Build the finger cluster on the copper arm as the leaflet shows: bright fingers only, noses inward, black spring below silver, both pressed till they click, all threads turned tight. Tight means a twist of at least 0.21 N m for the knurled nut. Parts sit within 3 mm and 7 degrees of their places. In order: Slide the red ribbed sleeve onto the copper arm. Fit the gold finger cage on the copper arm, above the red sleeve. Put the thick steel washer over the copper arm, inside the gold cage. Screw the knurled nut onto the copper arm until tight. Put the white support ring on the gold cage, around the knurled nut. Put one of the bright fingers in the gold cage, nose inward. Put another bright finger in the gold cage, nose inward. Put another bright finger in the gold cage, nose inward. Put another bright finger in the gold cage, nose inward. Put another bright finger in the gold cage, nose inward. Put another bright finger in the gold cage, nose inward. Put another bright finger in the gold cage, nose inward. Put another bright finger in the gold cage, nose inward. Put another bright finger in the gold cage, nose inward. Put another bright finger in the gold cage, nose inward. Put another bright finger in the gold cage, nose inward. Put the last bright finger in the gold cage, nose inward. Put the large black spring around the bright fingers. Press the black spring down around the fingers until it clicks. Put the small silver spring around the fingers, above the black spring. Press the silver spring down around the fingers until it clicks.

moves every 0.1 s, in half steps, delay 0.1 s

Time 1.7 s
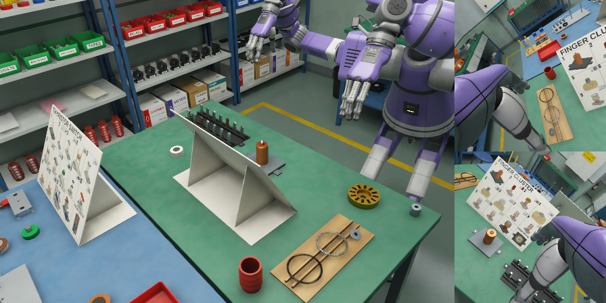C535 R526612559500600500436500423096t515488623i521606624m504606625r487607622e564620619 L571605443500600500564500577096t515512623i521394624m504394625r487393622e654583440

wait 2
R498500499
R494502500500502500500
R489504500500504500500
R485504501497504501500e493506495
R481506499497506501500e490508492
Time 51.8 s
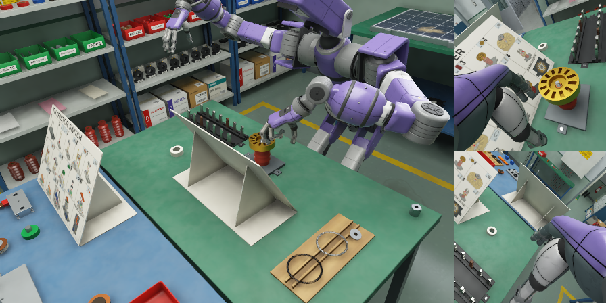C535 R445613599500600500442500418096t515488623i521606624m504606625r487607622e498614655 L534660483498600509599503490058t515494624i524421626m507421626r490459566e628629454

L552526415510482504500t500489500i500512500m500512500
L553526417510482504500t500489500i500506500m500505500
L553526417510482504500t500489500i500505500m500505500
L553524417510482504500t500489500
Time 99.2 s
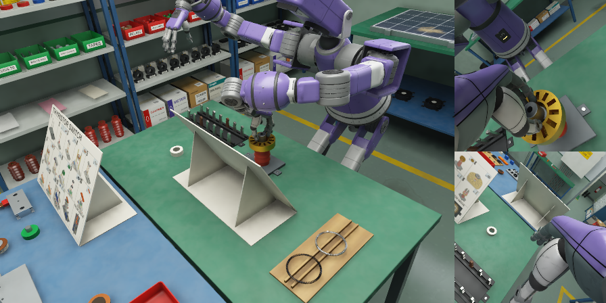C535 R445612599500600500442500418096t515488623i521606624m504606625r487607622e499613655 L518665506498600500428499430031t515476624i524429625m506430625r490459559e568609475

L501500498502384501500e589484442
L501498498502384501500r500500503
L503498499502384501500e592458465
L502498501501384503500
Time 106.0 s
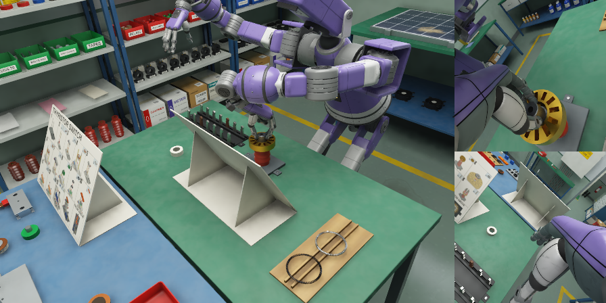C535 R445612599500600500442500418096t515488623i521606624m504606625r487607622e499614655 L518665507500600503400500496019t518470624i524435625m506438625r490457556e560609484

hold
L501498498
hold
hold
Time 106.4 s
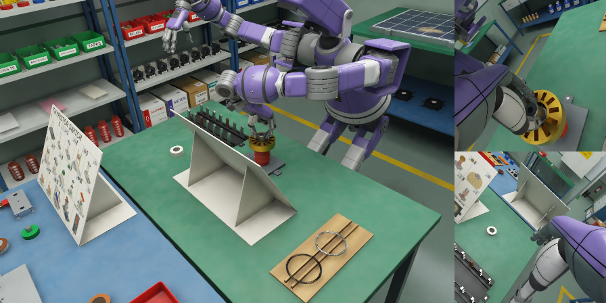C535 R445612599500600500442500418096t515488623i521606624m504606625r487607622e499614655 L518665507500600502400500496019t516471624i524435625m506438625r490457556e560609484

L501498498500498500500t498492498i500504499m500503499
L501498498500496500500t501500500i500499500m500501500
L500498500500492500500t500501500m500499500
L500498500500482500500t500501500i500498500m500498500
Re500502500 L501498498499446502500t500501500i500498500m500497500e516498482
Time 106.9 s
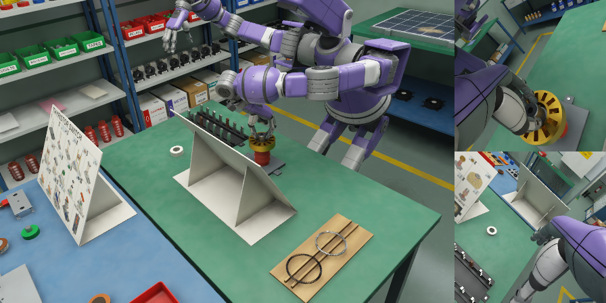C535 R445612599500600500442500418096t515488623i521606624m504606625r487607622e499614655 L518665507500600502400500493022t516473624i524434625m506437625r490457556e560609483

L501500498499408502500t500502500i500497500m500497500
L499500497500388500500t500505500i500496500m500494500r500502504e548502448
L501500498503386499500r500501505
Re502500501 L500500500502384501500t499502500r500501505e576492436
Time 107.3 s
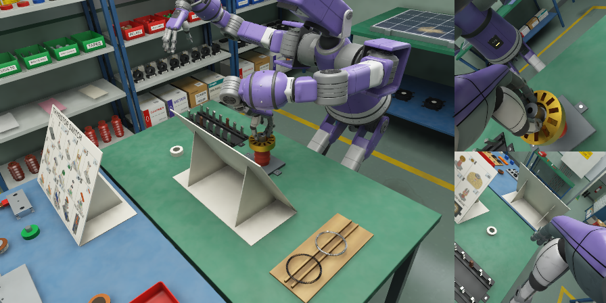C535 R445612599500600500442500418096t515488623i521606624m504606625r487607622e499614655 L518665506498600500421499438028t516475624i524431625m506433625r490457557e566609476

L500500500502388501500m501499500r500501505
L500498500502386501500r500501505e591480448
L500500500502386501500r500501504e591468459
L500500500502382501500e587450473
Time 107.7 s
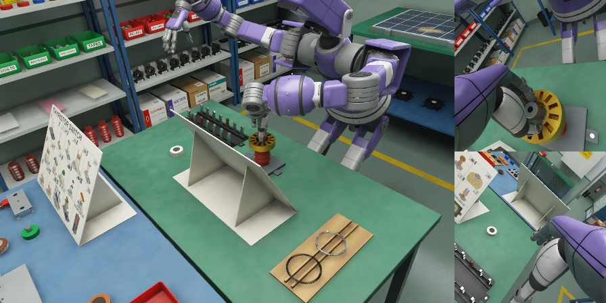C535 R445613599500600500442500418096t515488623i521606624m504606625r487607622e499614655 L518665506499600498508498400032t515477624i524429625m506430625r490459565e589605462

L502500501503388502500
L502500501502402504500e550414514
L501498503501414503500
L501498503502428501500
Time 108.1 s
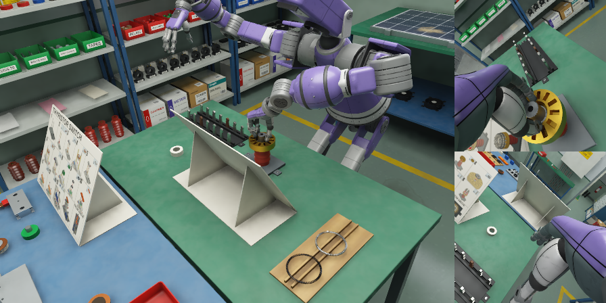C535 R445612599500600500442500418096t515488623i521606624m504606625r487607622e499614655 L518665506499600498576499435032t515477624i524429625m507430625r490459566e599586465

L502498501502458501500
hold
L501502498500498500500
hold
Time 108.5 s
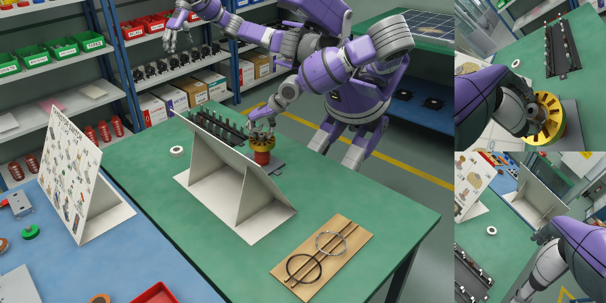C535 R445612599500600500442500418096t515488623i521606624m504606625r487607622e499614655 L518665506500600499590500457032t515477624i524429625m507430625r490459566e598576472

hold
hold
Lt500499500i500501500m500501500
L500500500500504500500t500495500i500505500m500505500
